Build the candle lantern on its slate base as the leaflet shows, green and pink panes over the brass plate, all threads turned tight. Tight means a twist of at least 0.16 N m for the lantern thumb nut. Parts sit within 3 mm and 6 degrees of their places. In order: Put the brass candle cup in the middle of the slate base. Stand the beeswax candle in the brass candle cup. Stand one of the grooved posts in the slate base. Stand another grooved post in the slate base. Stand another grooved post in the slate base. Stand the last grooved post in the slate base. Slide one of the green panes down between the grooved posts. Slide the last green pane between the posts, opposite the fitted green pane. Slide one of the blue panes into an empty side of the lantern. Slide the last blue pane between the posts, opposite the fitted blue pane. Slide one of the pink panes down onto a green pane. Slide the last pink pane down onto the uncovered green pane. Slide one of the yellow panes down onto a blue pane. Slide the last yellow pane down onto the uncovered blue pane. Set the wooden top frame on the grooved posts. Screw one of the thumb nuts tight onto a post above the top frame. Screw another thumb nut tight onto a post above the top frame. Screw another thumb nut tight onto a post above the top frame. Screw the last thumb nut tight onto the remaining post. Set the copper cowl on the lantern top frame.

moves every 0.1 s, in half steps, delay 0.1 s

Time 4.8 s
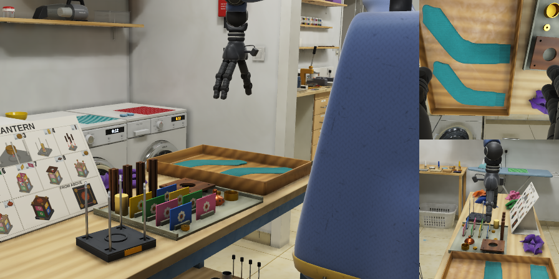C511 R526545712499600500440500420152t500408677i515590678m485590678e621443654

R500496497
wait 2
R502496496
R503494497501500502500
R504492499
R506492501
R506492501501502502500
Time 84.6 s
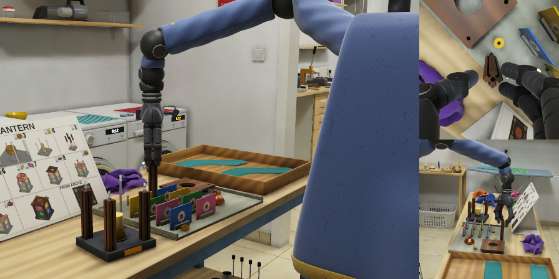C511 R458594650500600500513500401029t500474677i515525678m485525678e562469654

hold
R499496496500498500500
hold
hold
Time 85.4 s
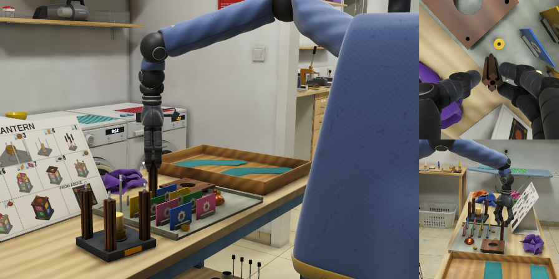C511 R459595650500600500513500401023t500477677i515522678m485523678e562470655

Rt500505500i500495500m500496500
Rt500505500i500495500m500496500
Rt500500499i500499500m500496500
Rt500503499i500498499m500499500
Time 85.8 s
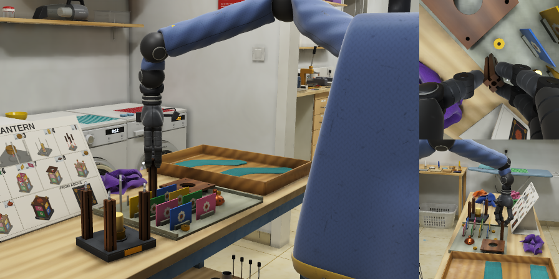C511 R459595650500600500513500401014t500482677i515518679m485519678e562470655

Rt500508497i500494498m500496498
Rt500512496i500492497m500494497
R500494497t500508497i500494498m500495498
R500476497t500508497i500493497m500494498
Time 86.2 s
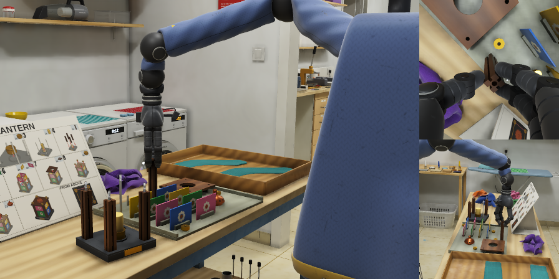C511 R459595650500600500513500401012t500483676i515517678m485518678e562470655

R500454497
R498428488500502500500
R497414474
R493418444500504500500t500509497i500492498m500493498e497458477
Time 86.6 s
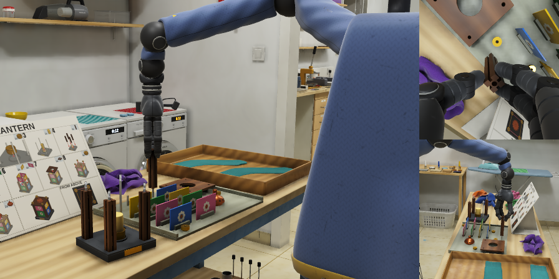C511 R458584648500600500513500401012t500483676i515517678m485518678e564467654

R489430416500504500500t500510496i500491497m500492497e486464473
R484442400499506498500t500511496e477472472
R483450396499506498500e473478473
R484454394499506498500e472478471
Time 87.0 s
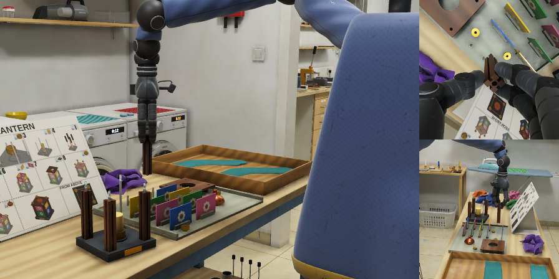C511 R456572634500600500510500400012t500483676i515517678m485518677e562458649

R486454393497504500500e472480471
R486456393497504500500e471476467
R484456394497506500500e470456450
R483456393497506500500e469454445
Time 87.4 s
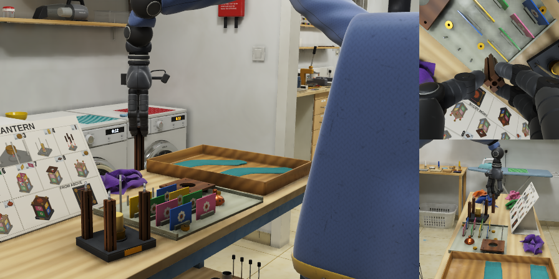C511 R453562610500600499506499400012t500483676i515517678m485518677e557452642

R485454392e469466453
R484456394498504501500e469480461
R485462396498506501500e464486462
R487470398497506500500e463492463
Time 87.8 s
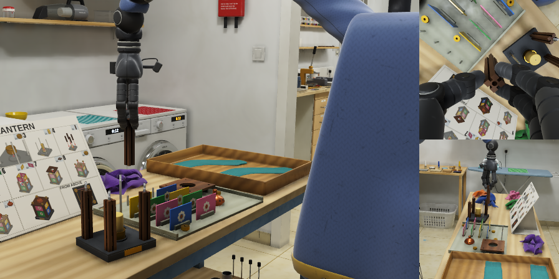C511 R449553588499600498502498400012t500483676i515517678m485518677e551443631

R486480403497504500500e462498466
R489502432e468508480
R494518461498502501500
R499518486
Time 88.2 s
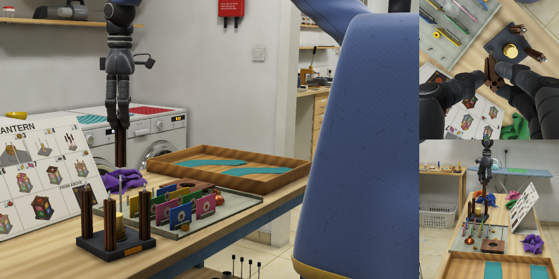C511 R447551571499600498499498400012t500483676i515517678m485518677e544442624

R501506494
hold
hold
hold
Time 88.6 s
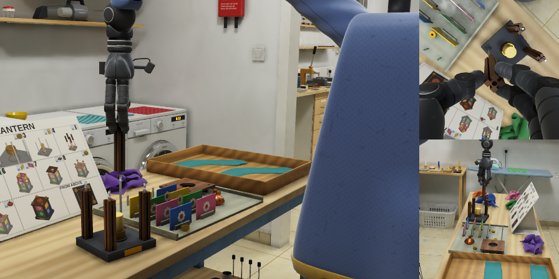C511 R446553571499600497499497400012t500483676i515517678m485518677e543443624

hold
R500500500500502497500
R501502502500504497500
R500504500500504497500
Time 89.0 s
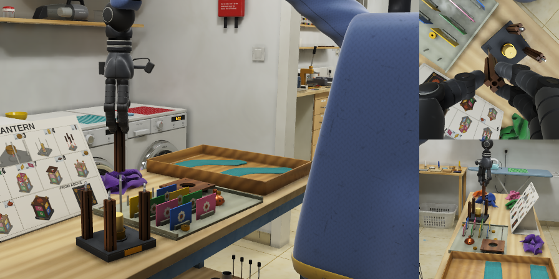C511 R446553571500600497498497400012t500483676i515517678m485518677e542443624

R500506500
R500508497
R502508496
R502508496
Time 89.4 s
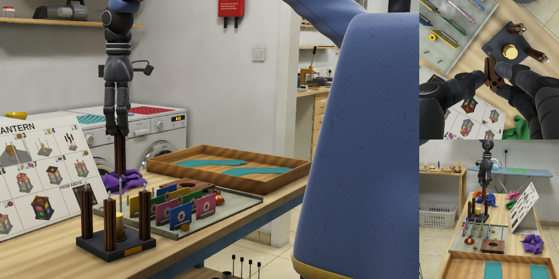C511 R446555571501600497496497400012t500483676i515517678m485518677e541444624

R500506497
R500508497
R500508497
R500506497
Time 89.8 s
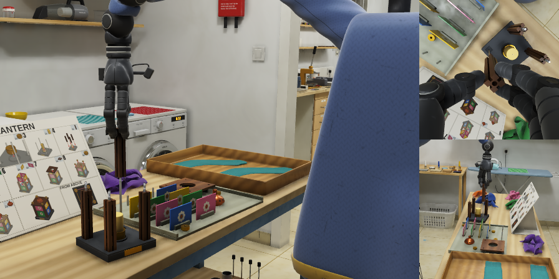C511 R446557571501600497497497400012t500483676i515517678m485518677e541445625

hold
hold
hold
R502514496
R502532496
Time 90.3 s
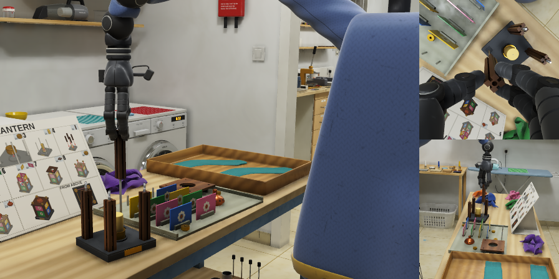C511 R446558571501600497496497400012t500483676i515517678m485518677e540446625

R500550497
R500558497e480532511
R500564497e480534511
R502564496e479538512
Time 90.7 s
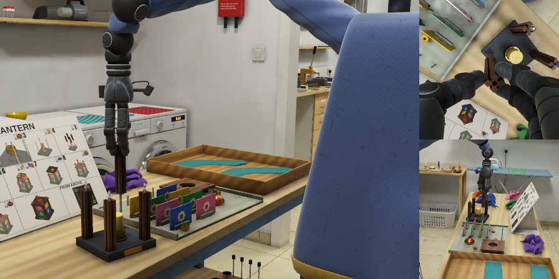C511 R446568571501600497496497400012t500483676i515517678m485518677e537451627

R502566496e480542514
R502566496
R502562499
R500556497
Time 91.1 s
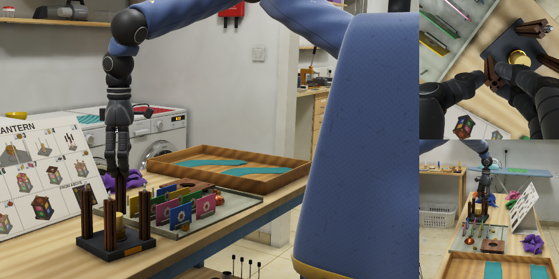C511 R447584571501600497496497400011t500483676i515517678m485518677e533459629

R502544496
R502530496
R502512496
hold
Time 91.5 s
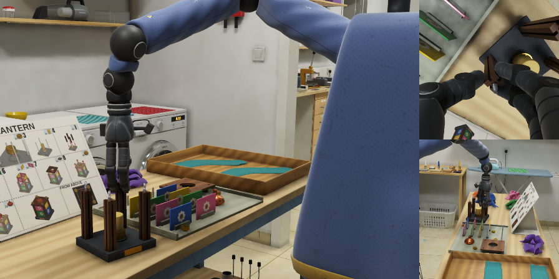C511 R446592571501600497496497400011t500483676i515517678m485518677e531465631

R500498497
hold
Rt500508497i500493497m500494498
Rt500503499i500497499m500498499
Rt500499500i500501500m500501500
Rt500498500i500502500m500502500
Rt500497500i500503500m500503500
Rt500496500i500504500m500504500
Rt500492500i500507500m500507500
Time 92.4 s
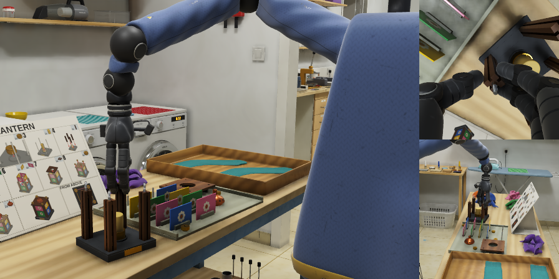C511 R446592571501600497496497400016t500481677i515519678m485520678e530466631

Rt500494500i500505500m500504500
Rm500501500
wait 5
R500494497
R500478497
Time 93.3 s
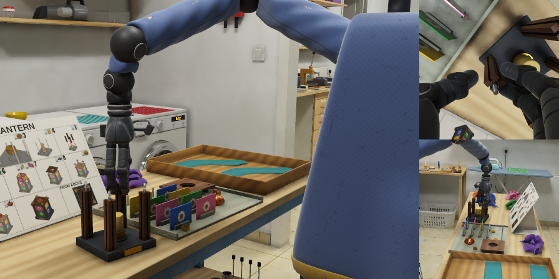C511 R446592571501600497496497400029t500474677i515525678m485525678e530466631

R500456497e511474494
R502428496e520458489
R503412497500498500500e524452488
R511432514500484500500e529462497
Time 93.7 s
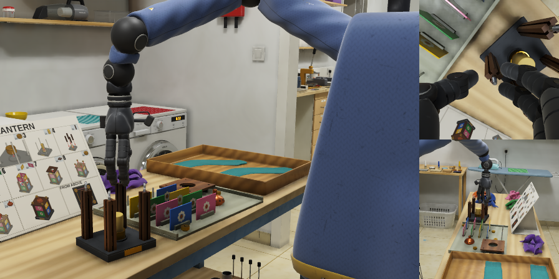C511 R447584571501600497496497400029t500474677i515525678m485525678e533460630

R520468531502470499500
R528506541502464499500
R530524543502462499500
R531534542500462500500
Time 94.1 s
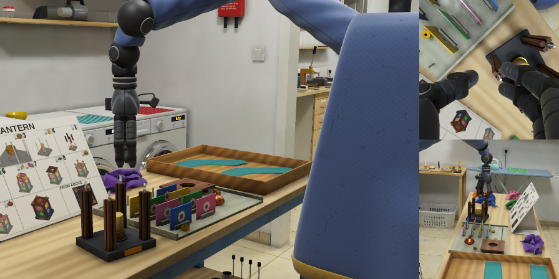C511 R450576577501600498514498401029t500474677i515525678m485525678e540454631

R530536540500462500500
R530538540501462502500e519506521
R529538539503460500500
R529538536501460502500
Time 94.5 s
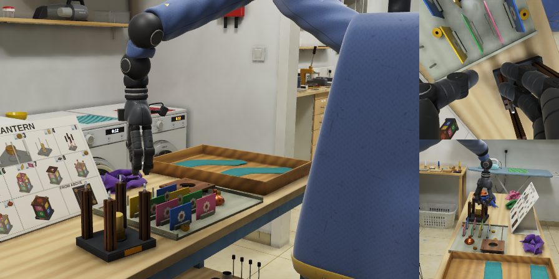C511 R456584586501600498541498409029t500474677i515525678m485525678e544455636

R527542537501462502500
R526546535501462502500
R524548532501462502500
R516544520501466502500
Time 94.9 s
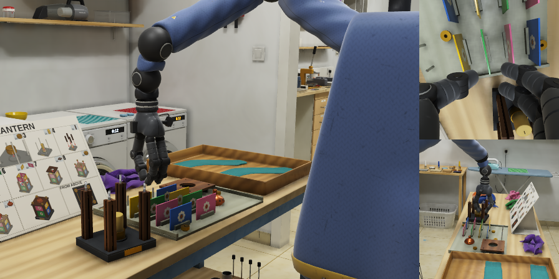C511 R462594595501600500565499424029t500474677i515525678m485525678e548458641

R510536512501474502500e497514505
R505522503500484500500
hold
hold
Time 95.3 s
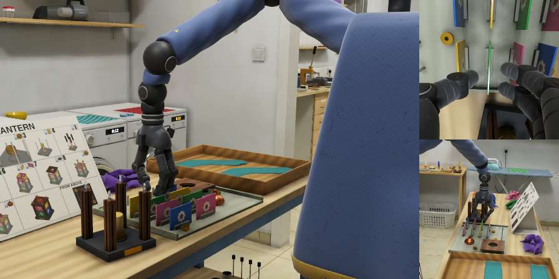C511 R464602598500600500578500438029t500474677i515525678m485525678e548460642

hold
hold
R500512497t500504500i500495500m500497501
R500528497t500505500m500496501
R500536497502498499500t500505500i500495500m500496500
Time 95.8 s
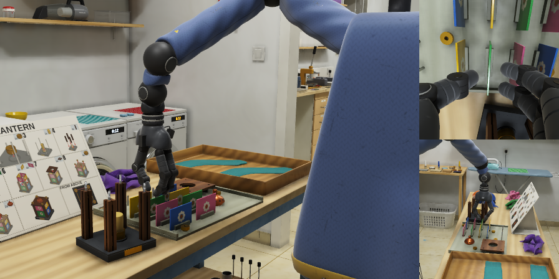C511 R464602598500600500579500438029t500474677i515525678m485525678e548461643

R500530497t500505500i500495500m500494500
R502516496501498502500t500503499i500497499m500497499
R502504496t500502500i500497500m500497500
Rt500504499i500497499m500497499
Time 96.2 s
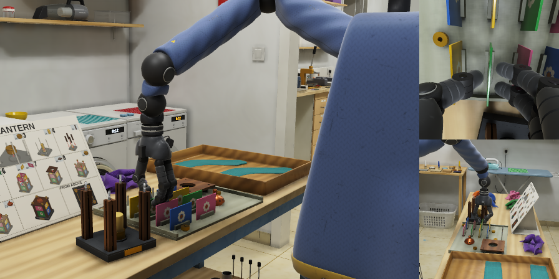C511 R464609598501600500579500439015t500481676i515518678m485519678e545465643

Rt500499500i500501500m500501500
Rt500503499i500497499m500497499
Rt500503501i500496501m500496501
hold
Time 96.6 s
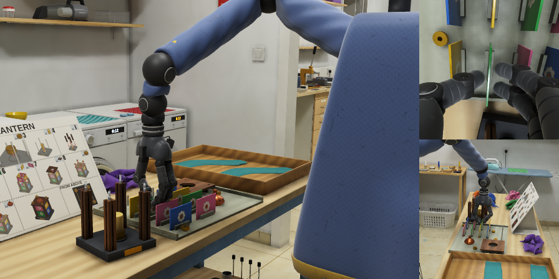C511 R464609598500600500579500439012t500482676i515517678m485517678e546465643

Rt500503501i500496501m500496501
Rt500505500i500494500m500494500
Rt500506500i500494500m500494500
R500494497t500502499i500498499m500498499
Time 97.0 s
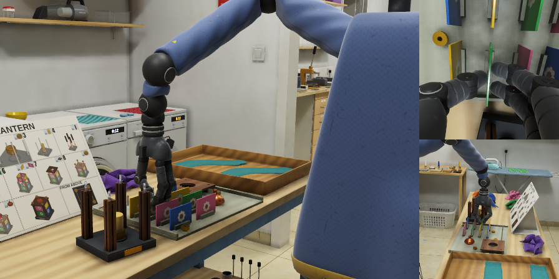C511 R464609598500600500579500439004t500486677i515512679m485513679e546465643

R500478497t500507496i500494497m500495497
R500458497t500512494i500490495m500490495
R500432497t500515493i500488495m500488495e521462491
R499412496m500489495e527450486
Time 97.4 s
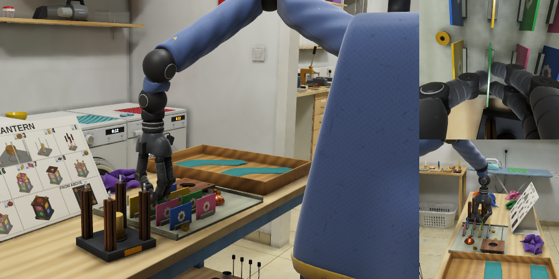C511 R464605598500600500579500439000t500489676i515510678m485510678e547463643

R499402486500502500500i500488495m500489495e526448481
R496404470499504498500e518452478
R490418444499506498500
R484436420500506497500
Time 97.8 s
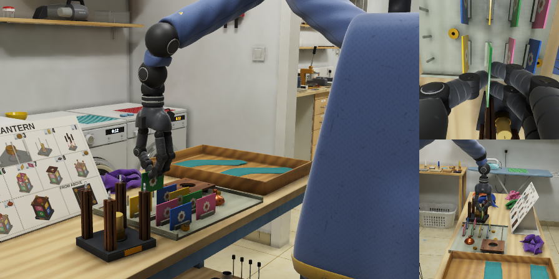C511 R464587595500600500579500438000t500489676i515509678m485509678e553452639

R482450404499506496500
R482456399497508497500e461480455
R484458397499508498500
R484460397499506498500
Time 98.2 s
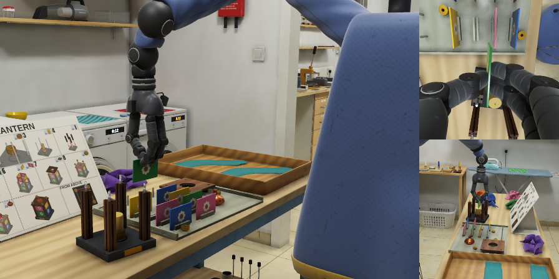C511 R461575577501600499575498434000t500489676i515509678m485509678e547446630

R483462396497506500500
R482466399497508500500e459492453
R483476403499506498500e458494451
R484486410499506498500e458500457
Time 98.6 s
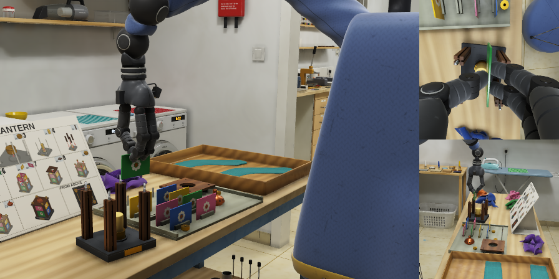C511 R458569559501600498572498431000t500489676i515509678m485509678e539442620

R490506436497504500500e466512476
R495520465
R500518487497502500500
hold
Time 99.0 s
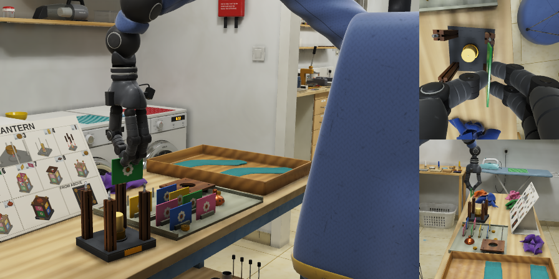C511 R455569543502600497570497429000t500489676i515509678m485509678e532443613

R500498497500500500500
hold
hold
R499500496500500497500
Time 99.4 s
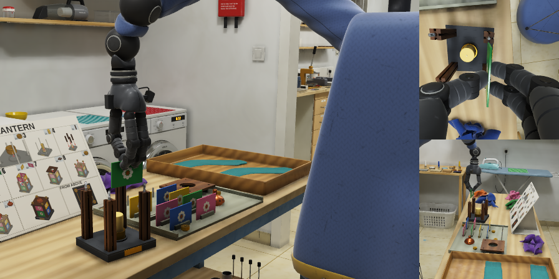C511 R455569543503600497569496428000t500489676i515509678m485509678e531443613

R498504494
R498508494500500497500
R499508496
R500508497
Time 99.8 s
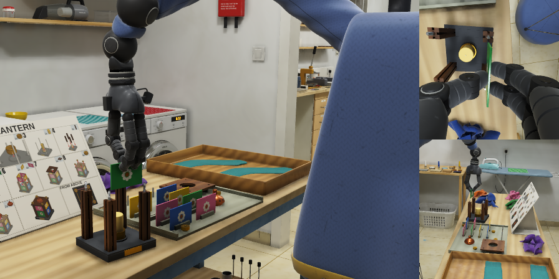C511 R454570542504600497569495428000t500489676i515509678m485509678e529444612

R502510499
R500510497
R500510497
R500510497
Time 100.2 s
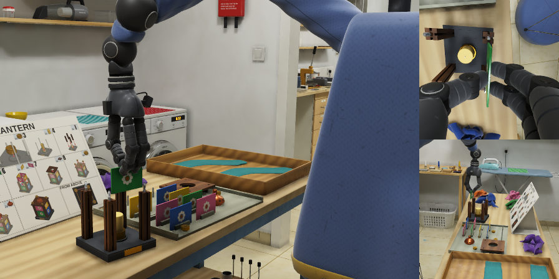C511 R454573542505600497569495428000t500489676i515509678m485509678e528446612

R500510497
R502510496
R502510496
R500510497
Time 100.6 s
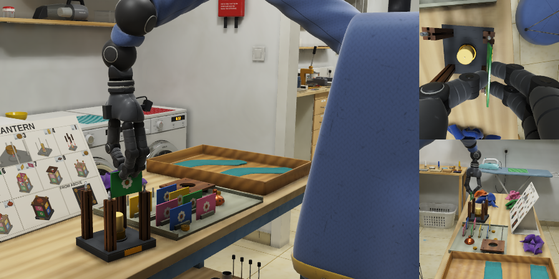C511 R454575542505600497569495428000t500489676i515509678m485509678e527447613

R500510497
R500496497
hold
hold
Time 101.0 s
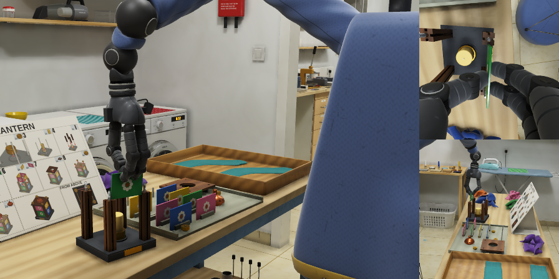C511 R455576542504600497569495428000t500489676i515509678m485509677e527448613

hold
hold
hold
R500494497
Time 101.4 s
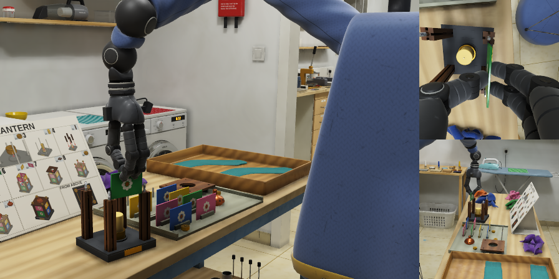C511 R454576542504600497569495428000t500489676i515509678m485509678e527448613

R500488497
hold
hold
hold
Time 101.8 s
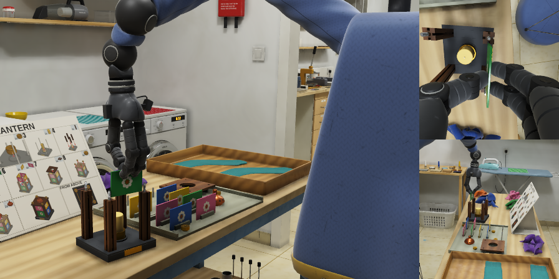C511 R454575542504600497569495428000t500489676i515509678m485509678e528447613

R500498497502502499500
R500498497503502497500i500487494m500489496
R500500497503500495500
R499502498
R499506498
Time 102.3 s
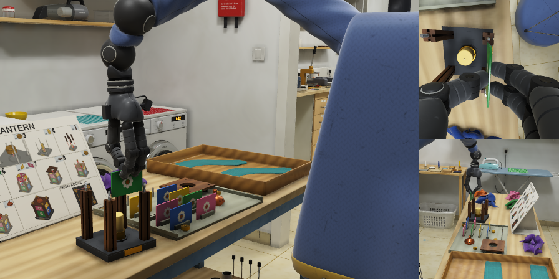C511 R454575542506600498569494428000t500489676i515509678m485510678e526447611

R502508499
R503508497
R500508497
R500506497
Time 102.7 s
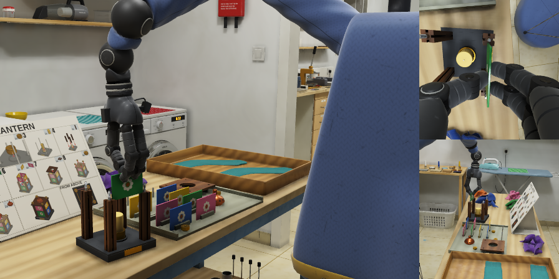C511 R454577542507600498569494428000t500489676i515509678m485510678e525448611

R500504497
hold
hold
hold
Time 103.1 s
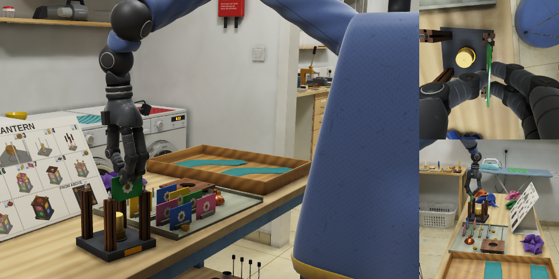C511 R454578542507600499569494428000t500489676i515509678m485510678e525449611

R500514497
R500532497
R502552496505500503500
R502560496510500510500e474520487
R505564493514500514500
